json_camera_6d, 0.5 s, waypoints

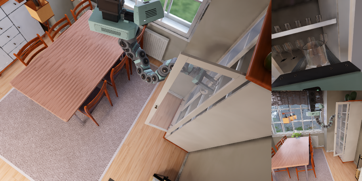R 543 -31 1141, 83 56 0, -52 76 -39, 68. Base. Camera 1763, 7 -42 -91
{"arm": {"position": [0.543, -0.031, 1.141], "rotation": [0.219, -0.323, -0.921, -0.521, 0.759, -0.390], "gripper": 0.068}, "base": [0.000, 0.000, 0.000]}

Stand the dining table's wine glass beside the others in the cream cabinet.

{"arm": {"position": [0.543, -0.031, 1.141], "rotation": [0.219, -0.322, -0.921, -0.521, 0.759, -0.390], "gripper": 0.066}, "base": [0.016, 0.006, -0.019]}
